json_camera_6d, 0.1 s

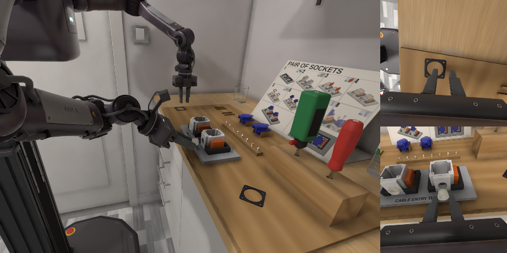R -1 49 564, 78 43 46, 30 40 -87, 21. L -29 -130 942, -5 91 41, 92 -12 36, 23. Base. Camera 317, 5 -91 -41
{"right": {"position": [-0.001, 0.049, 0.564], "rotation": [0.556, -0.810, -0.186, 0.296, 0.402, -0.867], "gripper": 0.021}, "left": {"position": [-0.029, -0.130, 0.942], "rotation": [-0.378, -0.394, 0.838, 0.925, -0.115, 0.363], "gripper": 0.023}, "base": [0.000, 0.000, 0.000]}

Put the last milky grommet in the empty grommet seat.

{"right": {"position": [0.002, 0.049, 0.566], "rotation": [0.543, -0.816, -0.199, 0.287, 0.403, -0.869], "gripper": 0.000}, "left": {"position": [-0.029, -0.130, 0.941], "rotation": [-0.378, -0.394, 0.838, 0.925, -0.115, 0.363], "gripper": 0.023}, "base": [0.000, 0.000, 0.000]}
